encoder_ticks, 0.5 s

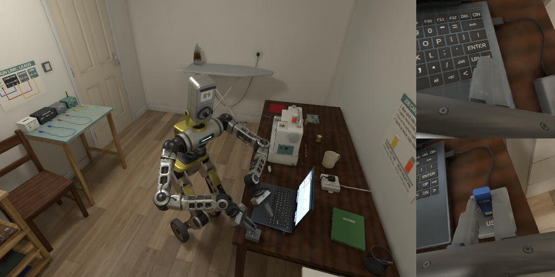R joints 63 44 -69 96 -128 47 31, 599 -138 71, 66 37 -66, 43 -90 -7, 17. L joints 77 9 -86 76 -144 75 76, 609 -2 63, 67 3 -74, 5 -100 0, 0. Torso joints 285. Base. Camera 991 -748 1090, -62 54 -57, 67 75 -3
2761,2548,1260,3138,590,2582,2401,17,2919,2150,1067,2915,415,2904,2909,0,285,0,0,2048

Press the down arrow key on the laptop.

2757,2544,1259,3127,588,2575,2397,0,2919,2150,1067,2914,415,2904,2909,0,285,0,0,2048
